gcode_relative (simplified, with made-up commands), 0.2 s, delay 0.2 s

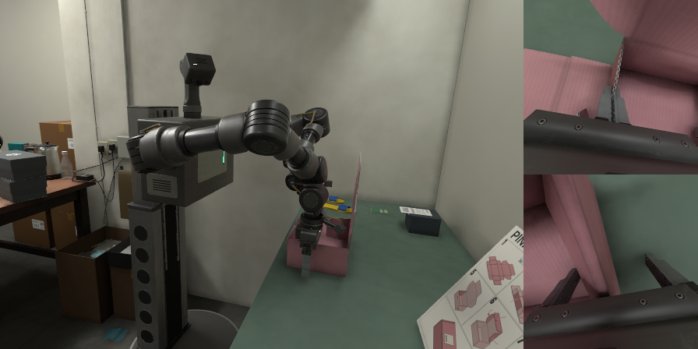R 520 -119 24, 0 1 -100, 4 -100 -1, 110. L 543 138 53, 62 3 -78, 5 -100 -1, 2. Base. Camera 663 -970 493, -33 92 -23, 94 34 3

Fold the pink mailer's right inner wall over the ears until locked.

T1 G91 G1 X0.3 Y-0.3 Z0.0 A-0.1 B0.1 C-0.1 S72.5
T2 G91 G1 X0.0 Y0.0 Z0.0 A0.0 B0.0 C0.0 S0.3
